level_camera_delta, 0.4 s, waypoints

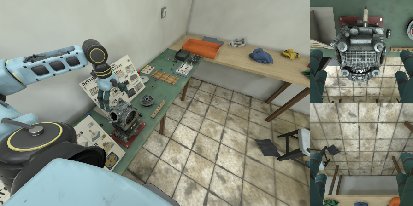R 482 328 57, 17 94 29, -85 0 52, 112, tips 19 -66 131, 19 66 131, -19 66 131, -19 -66 131. L -187 395 373, 5 100 -2, 52 -1 85, 112, tips 18 65 131, 19 -65 131, -19 -65 131, -19 65 131. Base. Head 31 49. Camera 1466, 0 75 66, 100 0 0

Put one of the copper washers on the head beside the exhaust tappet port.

R500500500500500500500t500500500i500500500m500500500r500500500 L495498500499489500478t500487500i500511500m500512500r500489500
